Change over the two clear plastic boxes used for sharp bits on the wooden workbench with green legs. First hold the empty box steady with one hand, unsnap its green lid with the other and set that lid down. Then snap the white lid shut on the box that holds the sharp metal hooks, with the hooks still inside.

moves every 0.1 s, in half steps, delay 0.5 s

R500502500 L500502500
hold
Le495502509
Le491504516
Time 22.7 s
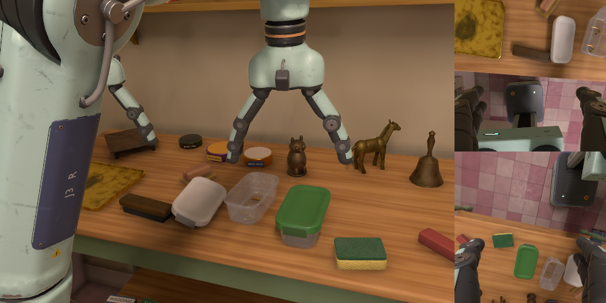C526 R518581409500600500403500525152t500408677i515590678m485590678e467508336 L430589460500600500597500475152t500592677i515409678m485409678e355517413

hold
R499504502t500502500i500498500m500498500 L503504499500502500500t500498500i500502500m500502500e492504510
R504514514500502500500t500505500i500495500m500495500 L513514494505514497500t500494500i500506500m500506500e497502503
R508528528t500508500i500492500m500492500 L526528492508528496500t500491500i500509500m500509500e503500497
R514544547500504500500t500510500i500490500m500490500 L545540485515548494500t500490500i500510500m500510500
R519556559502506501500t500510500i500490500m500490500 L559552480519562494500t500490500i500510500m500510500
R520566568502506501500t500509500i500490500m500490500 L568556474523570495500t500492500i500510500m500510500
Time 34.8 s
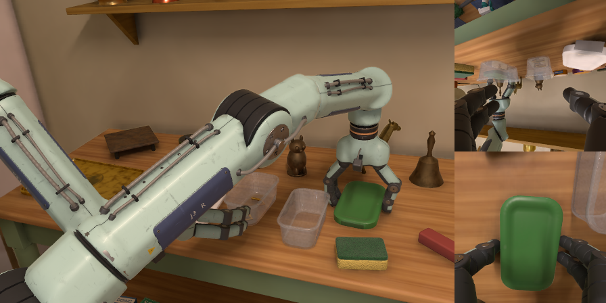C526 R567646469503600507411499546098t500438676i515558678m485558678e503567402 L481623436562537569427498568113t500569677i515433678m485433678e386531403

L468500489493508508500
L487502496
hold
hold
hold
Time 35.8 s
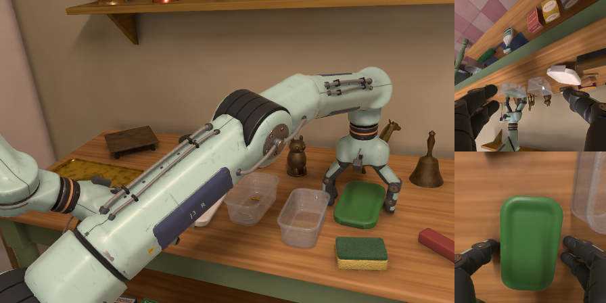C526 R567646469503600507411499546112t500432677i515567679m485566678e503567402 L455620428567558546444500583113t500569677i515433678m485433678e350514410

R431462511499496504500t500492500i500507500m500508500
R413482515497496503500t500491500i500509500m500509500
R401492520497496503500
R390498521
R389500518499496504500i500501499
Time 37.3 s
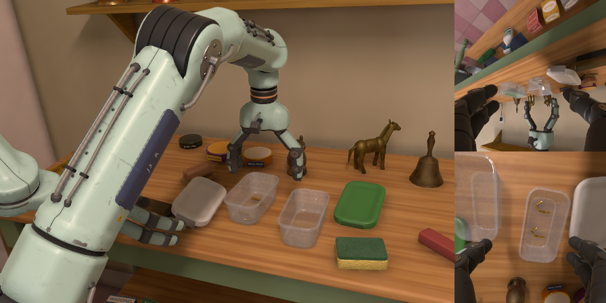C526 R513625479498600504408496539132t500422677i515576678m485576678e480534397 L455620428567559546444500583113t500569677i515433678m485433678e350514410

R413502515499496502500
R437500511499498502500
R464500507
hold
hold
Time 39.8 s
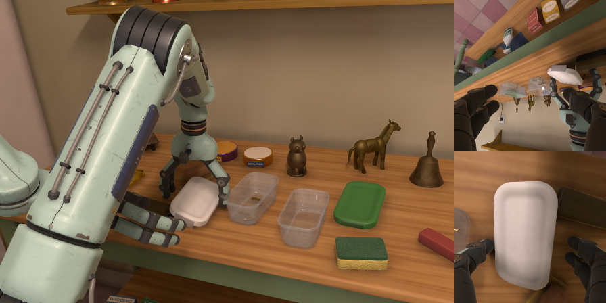C526 R468644487490599504406489533127t500425677i515574678m485575678e469535405 L455620428567558546444500583113t500569677i515433678m485433678e350514410

R505500497503494511500t500503500i500495500m500495500
R505502497502496507500t500506500i500493500m500493500
Rt500508500i500491500m500491500
R500506500t500511500i500490500m500489500
Rt500509500i500489500m500489500
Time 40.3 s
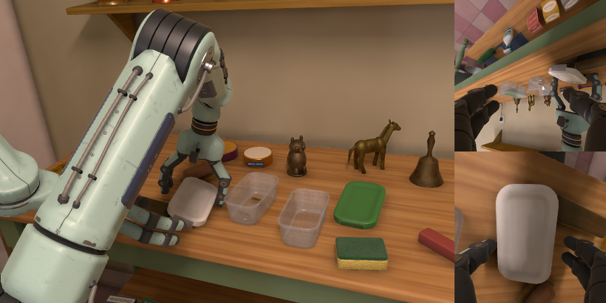C526 R467641486473596507407473523116t500429677i515567678m485568678e477536401 L455620428567558546444500583113t500569677i515433678m485433678e350514410

Rt500508500i500488500m500488500
Rt500502500i500496500m500496500
Rt500512501i500490500m500490500
Rt500523499i500484499m500483499
Rt500524499i500483499m500482499
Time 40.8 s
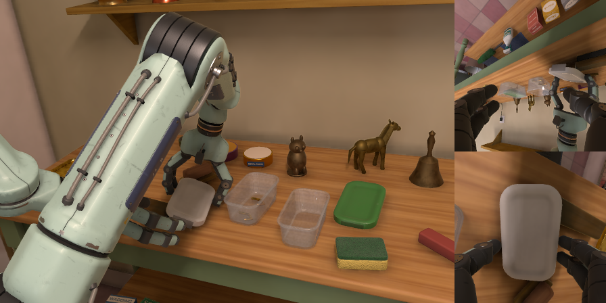C526 R467641485469595507407468520095t500439677i515556678m485557678e480538401 L455620428567558546444500583113t500569677i515433678m485433678e350514410

Rt500527498i500478498m500478498
Rm500477498
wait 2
R500486500499504497500
R498466499500508494500
R496454499499514489500t500524497i500478497m500478497
R496448501499520485500t500525496i500479497m500479497
R496442499496524480500
R496442499496524480500
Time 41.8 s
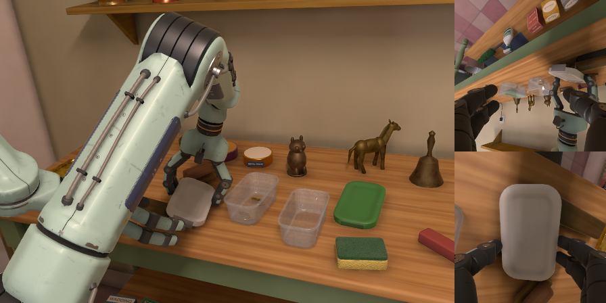C526 R467641485469595507407469520091t500440677i515553678m485554678e480537401 L455620428567558546444500583113t500569677i515433678m485433678e350514410

R497454501497520482500
R499470502498514487500
R500486500
R500496500501502498500
R500502500
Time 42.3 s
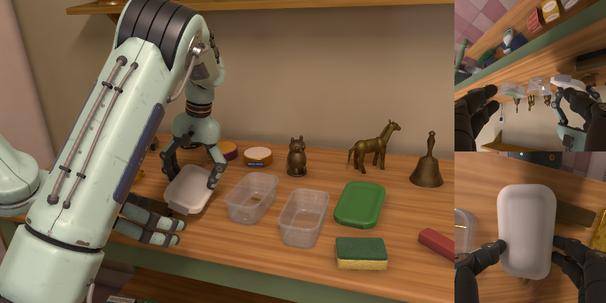C526 R467629485482598509408480534076t500447677i515545678m485546678e473529396 L455620428567559546444499583113t500569677i515433678m485433678e350514410

hold
hold
hold
R518504497499502497500
R540504494497502495500
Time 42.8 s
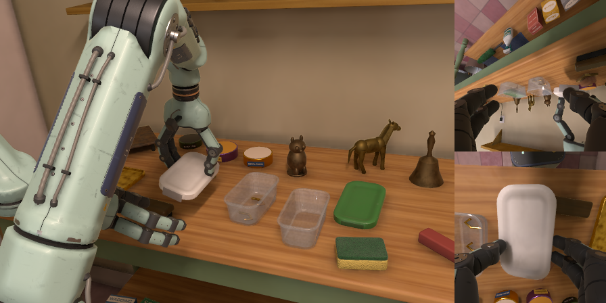C526 R467621485493599510411489545076t500447677i515545678m485546678e467524394 L455620428567558546444500583113t500569677i515433678m485433678e350514410

R566502490497504491500
R587502486497506489500
R598504484496508486500
R600504485496506486500
R591504486496506488500
R578504488497506489500
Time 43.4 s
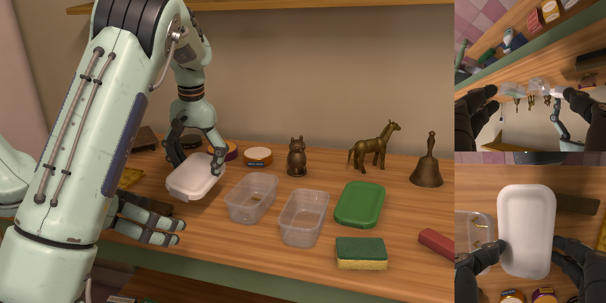C526 R471621485494599509411491545076t500447677i515545678m485546678e468525394 L455620428567558546444500583113t500569677i515433678m485433678e350514410

R553510492499504491500
R531516495
R513522498
R504524499501500498500e495504509
R503520505
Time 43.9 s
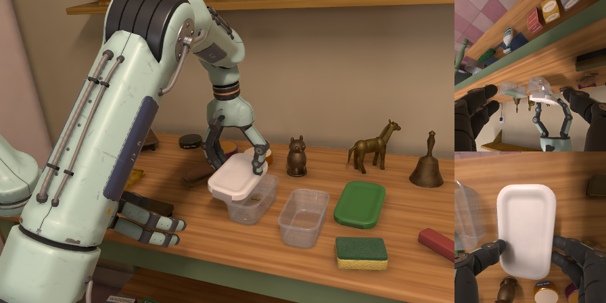C526 R498622480507600505414503551076t500447677i515545678m485546678e472527394 L455620428567558546444500583113t500569677i515433678m485433678e350514410

R501512509
R503508505
R500508500
R496508499
R495508503
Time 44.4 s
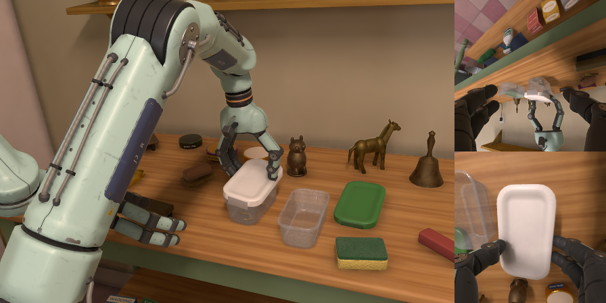C526 R505626480510599505415506552076t500447677i515545678m485546678e473528396 L455620428567559546444499583113t500569677i515433678m485433678e350514410

R494506504
R494504506
R494506506495500496500
R496508507491500495500
R496510507490500492500
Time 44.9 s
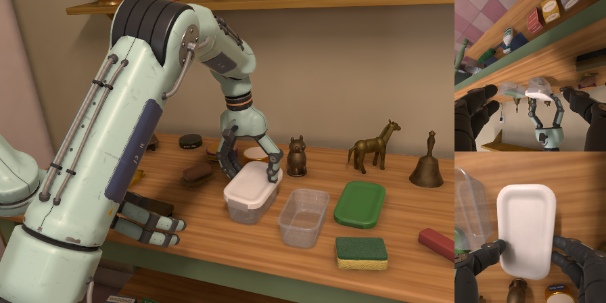C526 R505628481510599505415506552076t500447677i515545678m485546678e473529397 L455620428567558546444500583113t500569677i515433678m485433678e350514410

R496510507490500492500
R496512505490500492500
R496512505490500492500
R497512503493500496500
R500512500
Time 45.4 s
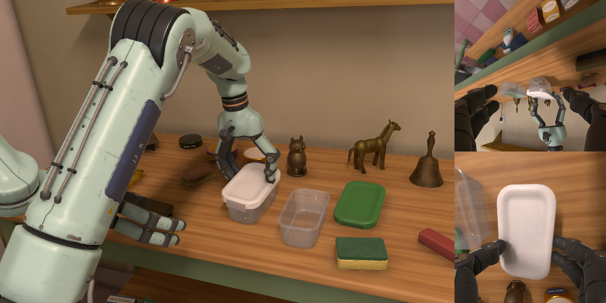C526 R503629482512599502415509552076t500447677i515545678m485546678e471531400 L455620428567558546444500583113t500569677i515433678m485433678e350514410

hold
hold
R500506500
hold
hold
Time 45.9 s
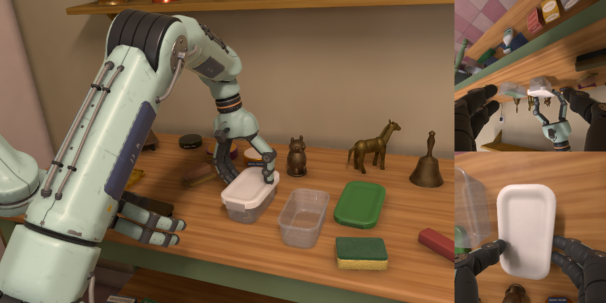C526 R503632483518598494416519551076t500447677i515545678m485546678e468535407 L455620428567559546443500583113t500569677i515433678m485433678e350514410

R500516500
R500524500
R501526498
R503524499
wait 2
R503526497
R503530499
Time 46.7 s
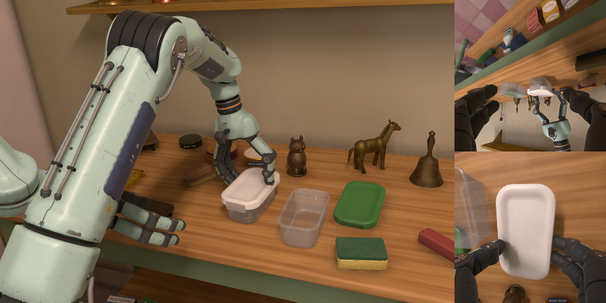C526 R502633483519598494416519551076t500446677i515544678m485545678e468535407 L454620427567558546444499583113t500569677i515433678m485433678e350514410

hold
R503530497
hold
hold
R503520497
R503514497
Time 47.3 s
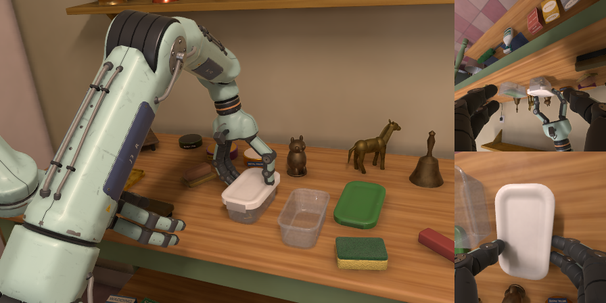C526 R502633483519598494416520551076t500445677i515543677m485544677e467536408 L454620427567558546444499583113t500569677i515433678m485433678e350514410

R503504497
R503494497
R503484499
R500478500t500527496i500481497m500480497
hold
R500496500 L500502500
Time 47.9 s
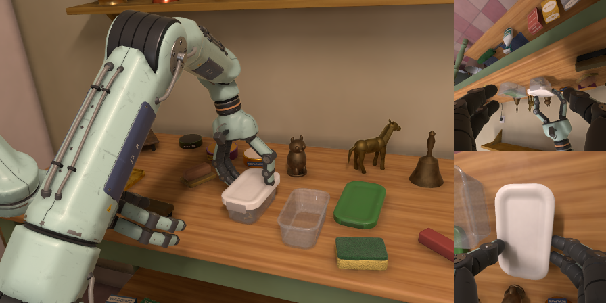C526 R502633484519598494416519551076t500445677i515543677m485544677e467536407 L455620428567558546444500583113t500569677i515433678m485433678e350514410

hold
hold
R500510500
R500518500
R500520500
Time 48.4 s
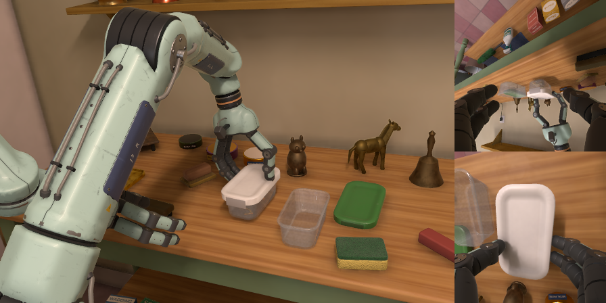C526 R503630483518598494416519551076t500445677i515544678m485544678e468534406 L455620428567558546444500583113t500569677i515433678m485433678e350514410

R498514499t500520498i500485498m500485498
Rt500507500i500495500m500495500
Rt500499500i500501500m500501500
hold
Rt500499500i500501500m500501500
Rt500499500i500501500m500501500
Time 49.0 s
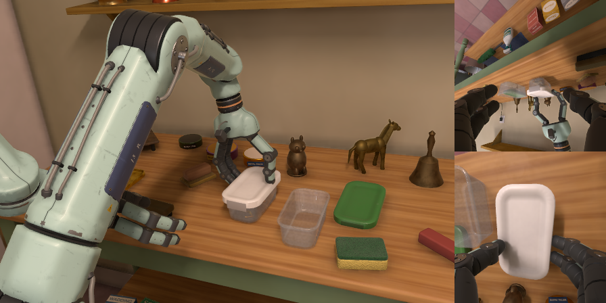C526 R503632483518598493416519550076t500445677i515544678m485544678e468535407 L455620428567559546444500583113t500569677i515433678m485433678e350514410

Rt500497500i500503500m500503500
Rt500492500i500509500m500509500
Rt500488500i500514500m500514500
Rt500484499i500515500m500515500
Ri500514500m500513500
Rt500496500
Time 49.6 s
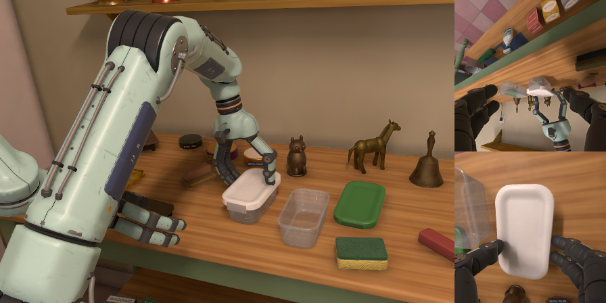C526 R503633483518598493416519551079t500444677i515545678m485546678e468535407 L455620428567558546444500583113t500569677i515433678m485433678e350514410

Rt500502501
Rt500504501
Rt500503500
Rt500503500
hold
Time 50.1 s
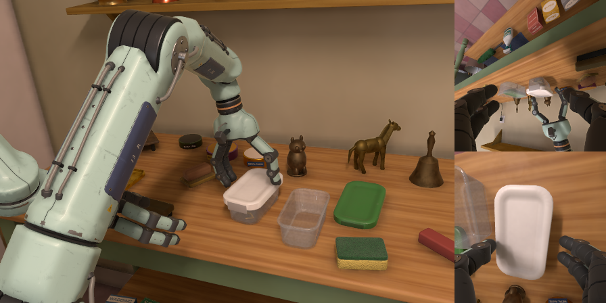C526 R503633483518598493416519551112t500428676i515562678m485562678e468535407 L455620428567558546444500583113t500569677i515433678m485433678e350514410

hold
R500498500
R500486500
R500468500
R496446492
R489432482
R482432467
R476444458
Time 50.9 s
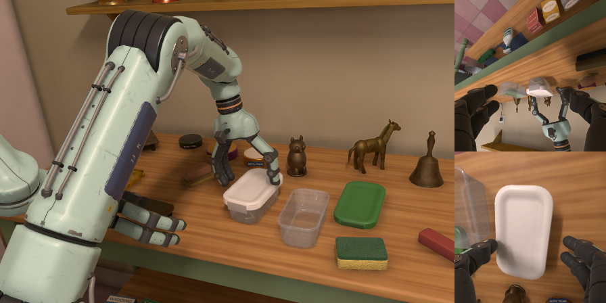C526 R503633483518598493416519551112t500432677i515566678m485566678e468535407 L455620428567558546444500583113t500569677i515433678m485433678e350514410

R478460463
R485476474
R492490487
hold
hold
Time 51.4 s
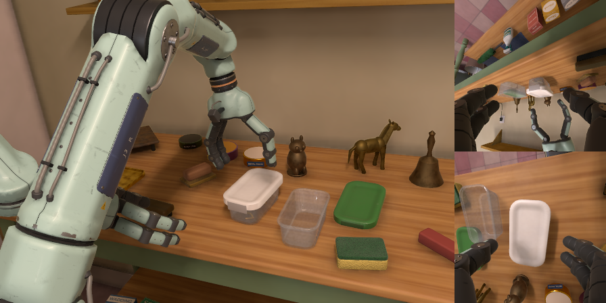C526 R501618479518598494416519551112t500432677i515566678m485566678e466528400 L455620428567559546444500583113t500569677i515433678m485433678e350514410

hold
hold
hold
hold
hold
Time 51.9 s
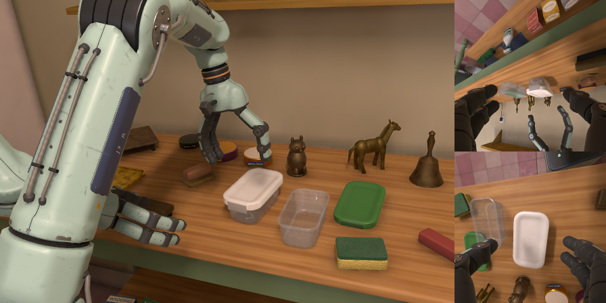C526 R497611473518598494416519551112t500432677i515566678m485566678e465523394 L455620428567558546444500583113t500569677i515433678m485433678e350514410

hold
hold
hold
hold
hold
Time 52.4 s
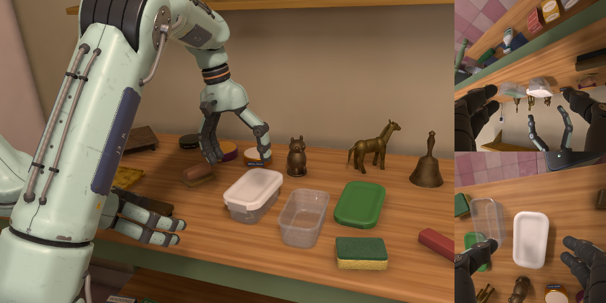C526 R497612473518598493416519551112t500432677i515566678m485566678e465523394 L455620428567558546444500583113t500569677i515433678m485433678e350514410

hold
hold
hold
hold
hold
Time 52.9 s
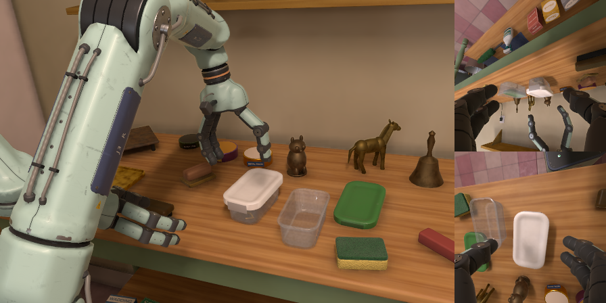C526 R497612473518598493416519551112t500432677i515566678m485566678e465523394 L455620428567558546444500583113t500569677i515433678m485433678e350514410

done
